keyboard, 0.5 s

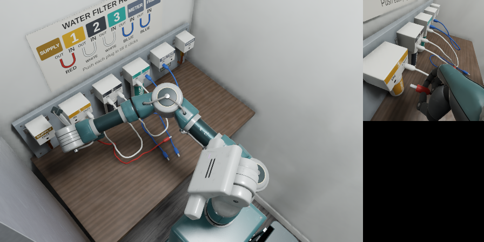R -277 949 559, -36 90 24, 71 10 70, 1, tips 17 35 105, 19 57 107, 6 45 63, -10 44 56, -22 42 51. Base. Camera 1916, 8 83 55, 100 -9 0

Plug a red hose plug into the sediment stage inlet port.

> a2 f4 w2 e1 l1 x1 thumb -2 -12 9 index -3 10 10 middle 0 1 -2 ring 0 1 -1
